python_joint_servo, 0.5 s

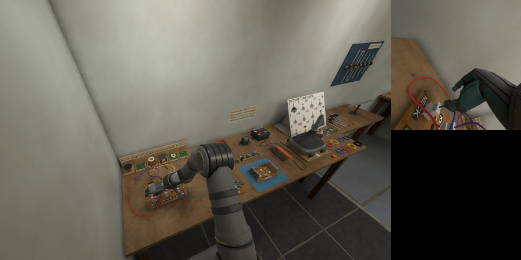R joints 12 48 12 106 -97 -51 13, 493 160 841, 31 36 -88, 1 92 38, 15, tips 14 19 105, 13 57 105, 6 36 62. Torso joints 556. Base. Camera 21 125 1544, 74 -31 -59, -39 -92 0
arm.servo_j([0.209, 0.834, 0.215, 1.848, -1.696, -0.893, 0.228])
arm.gripper.move(0.015)
arm.move_thumb(0.014, 0.019, 0.105)
arm.move_index(0.013, 0.057, 0.105)
arm.move_middle(0.006, 0.036, 0.062)
torso.move(0.556)
base.move(0.000, 0.000, 0.000)

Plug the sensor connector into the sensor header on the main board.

arm.servo_j([0.246, 0.623, 0.234, 2.071, -1.591, -0.821, 0.039])
arm.gripper.move(0.036)
arm.move_thumb(0.013, 0.003, 0.105)
arm.move_index(0.013, 0.075, 0.105)
